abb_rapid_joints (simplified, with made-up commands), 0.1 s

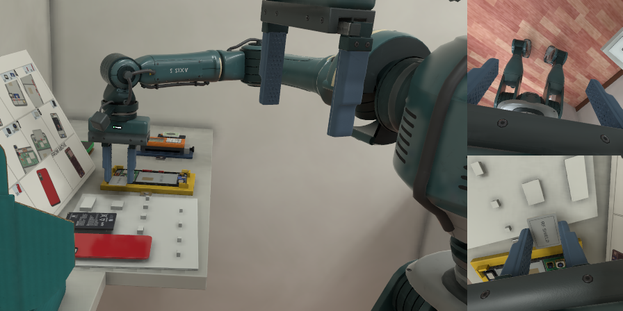R joints 54 85 -57 91 -93 87 -60, 391 -529 54, 0 0 -100, 91 -42 0, 33. L joints 127 16 -89 94 -53 98 -99, 353 8 322, 0 0 -100, 0 -100 0, 110. Torso joints 397. Camera 626 395 421, -44 -84 -31, -89 44 8
T_ROB_R: MoveAbsJ [54.5,85.3,-57.2,91.3,-92.8,87.4,-59.8], v10, fine, tool0;
T_ROB_R: g_MoveTo 33.2;
T_ROB_L: MoveAbsJ [127.2,16.3,-88.8,94.3,-53.2,98.1,-98.8], v10, fine, tool0;
T_ROB_L: g_MoveTo 110.0;
Set_torso [397.1];

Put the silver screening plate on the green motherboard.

T_ROB_R: MoveAbsJ [52.4,90.2,-57.5,85.8,-89.5,84.9,-69.4], v400, fine, tool0;
T_ROB_R: g_MoveTo 30.3;
